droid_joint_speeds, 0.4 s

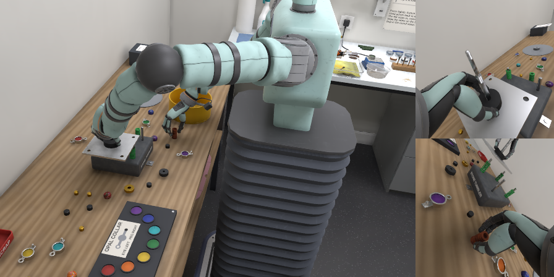R joints 21 36 -55 111 35 -69 52, 364 -77 29, 0 0 -100, 82 57 0, 21, tips 13 23 105, 20 57 106, 6 57 105. L joints 89 60 -124 95 41 7 90, 497 187 143, -16 -42 -89, -94 35 0, 41, tips 13 -14 105, 20 -67 105, 5 -67 105. Torso joints 342. Base. Camera 99 1081 822, 10 -82 -57, -98 -17 7

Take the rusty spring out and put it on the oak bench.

[0.00, 0.00, 0.00, 0.00, 0.00, 0.00, 0.00, 0.62, 0.000, 0.000, 0.000, 0.000, -0.003, 0.000, 0.000, -0.003, 0.000, 0.00, 0.00, 0.00, 0.00, 0.00, 0.00, 0.00, 0.68, 0.000, 0.000, 0.000, 0.000, 0.000, 0.000, 0.000, 0.000, 0.000, 0.000, 0.000, 0.000, 0.000]
